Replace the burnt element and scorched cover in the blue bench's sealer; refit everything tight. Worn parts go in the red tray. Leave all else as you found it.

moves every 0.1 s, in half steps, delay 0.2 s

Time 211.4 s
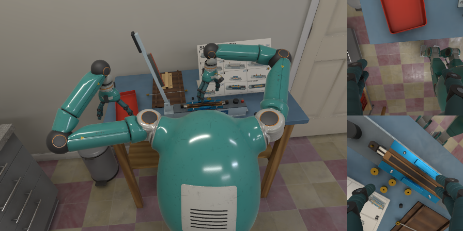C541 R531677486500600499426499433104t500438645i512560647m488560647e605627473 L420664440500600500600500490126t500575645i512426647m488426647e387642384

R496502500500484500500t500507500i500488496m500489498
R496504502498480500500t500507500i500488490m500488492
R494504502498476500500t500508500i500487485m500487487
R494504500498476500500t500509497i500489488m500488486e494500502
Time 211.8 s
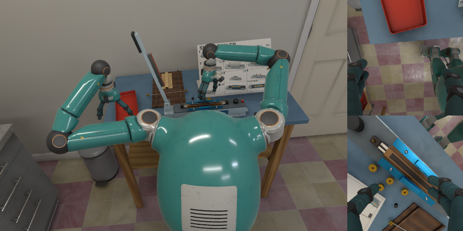C541 R530678486500600499434499425082t500446646i512545646m488547646e604629473 L420664440500600500600500490126t500575645i512426647m488426647e387642384

R494504500500476500500t500509493i500489493m500489491
R494504500500476502500t500509490i500490498m500490496
R494504500498476502500t500513487i500488500m500489499
R494504500498476500500t500511490i500489500m500488500
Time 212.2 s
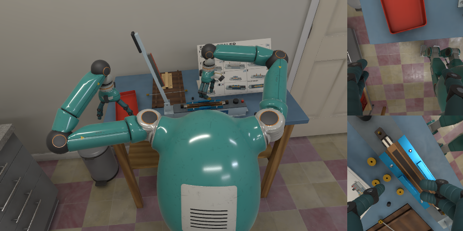C541 R529679486500600498447498416058t500455644i512530632m488532633e602629474 L420664440500600500600500490126t500575645i512426647m488426647e387641384

R494504500500476500500t500508494i500495500m500493500
R494504502500476502500t500506498i500495500m500495500
R494504502498476502500t500505500m500497500
R494504500498476500500t500508500i500498500
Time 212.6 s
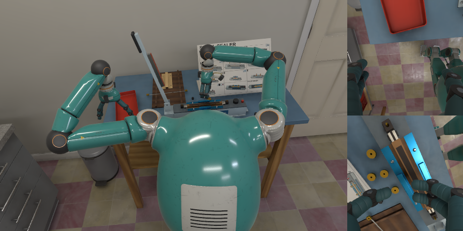C541 R527680486500600497465497406029t500471630i512517631m488518631e601631476 L420664440500600500600500490126t500575645i512426647m488426647e387642384

R494502500498476500500t500507500
R494502500500478500500t500506500m500499500
R494504500500482502500t500505500
R496504500498484502500t500501500i500499500
